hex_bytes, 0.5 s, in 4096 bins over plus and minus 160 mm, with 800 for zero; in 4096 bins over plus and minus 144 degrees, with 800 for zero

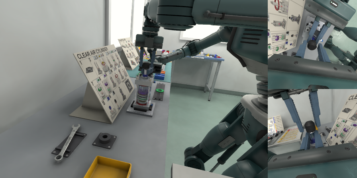R 66 177 676, -32 1 -95, -95 0 32, 15. L 66 143 673, -2 100 0, 99 2 -11, 36. Base. Camera 1143, 3 37 93, 100 -7 0

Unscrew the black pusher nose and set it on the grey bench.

800800800800800800FF08057FF8007FF7FDB8FACA800800800
